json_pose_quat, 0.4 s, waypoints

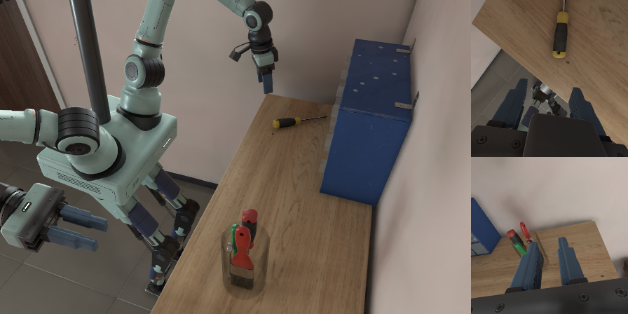R 258 -482 290, 96 15 -24, 13 -99 -10, 26. L 344 250 175, 12 9 -99, 52 -86 -2, 61. Camera 588 -718 761, -25 69 -67, 94 33 -1
{"right": {"position": [0.258, -0.482, 0.290], "rotation": [0.080, -0.787, -0.019, -0.611], "gripper": 0.026}, "left": {"position": [0.344, 0.250, 0.175], "rotation": [0.029, -0.961, -0.267, -0.070], "gripper": 0.061}}

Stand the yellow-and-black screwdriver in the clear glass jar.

{"right": {"position": [0.247, -0.493, 0.293]}, "left": {"position": [0.387, 0.255, 0.098], "rotation": [0.034, -0.945, -0.308, -0.106]}}
